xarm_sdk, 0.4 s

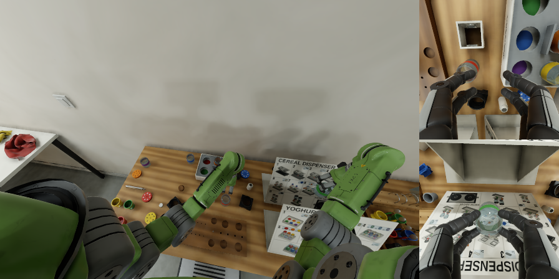R 430 -479 251, 0 0 -100, -5 100 0, 30, tips 19 -22 146, 18 24 146, -18 23 147, -18 -24 147. L 425 -39 118, 1 0 -100, 100 -5 1, 48, tips 19 32 146, 18 -32 147, -18 -31 147, -18 31 147. Base. Camera 109 10 876, 63 10 -77, 16 -99 0
right.set_servo_cartesian([430.4, -478.7, 250.8, -179.9, 0.0, -177.1])
right.set_gripper_position(200)
right.move_thumb(18.9, -22.1, 146.2)
right.move_index(18.4, 23.5, 146.5)
right.move_middle(-18.4, 23.5, 146.6)
right.move_ring(-18.4, -24.1, 146.9)
left.set_servo_cartesian([424.9, -38.6, 117.9, 179.6, 0.1, 87.3])
left.set_gripper_position(320)
left.move_thumb(18.7, 31.8, 146.3)
left.move_index(18.4, -31.8, 146.8)
left.move_middle(-18.4, -31.3, 146.7)
left.move_ring(-18.4, 31.3, 146.6)
base.move(0.0, 0.0, 0.0)

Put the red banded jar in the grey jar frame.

right.set_servo_cartesian([430.7, -478.6, 250.9, -179.9, 0.1, -177.1])
right.set_gripper_position(98)
right.move_thumb(18.6, -11.9, 143.0)
right.move_index(19.4, 5.6, 139.6)
right.move_middle(-17.4, 5.6, 139.7)
right.move_ring(-17.4, -4.9, 139.9)
left.set_servo_cartesian([395.6, -38.3, 114.7, 180.2, -0.1, 87.3])
left.move_thumb(18.4, 32.6, 146.3)
left.move_index(18.4, -31.8, 146.7)
left.move_middle(-18.4, -31.4, 146.7)
left.move_ring(-18.4, 31.1, 146.5)
base.move(0.1, 0.0, 0.0)
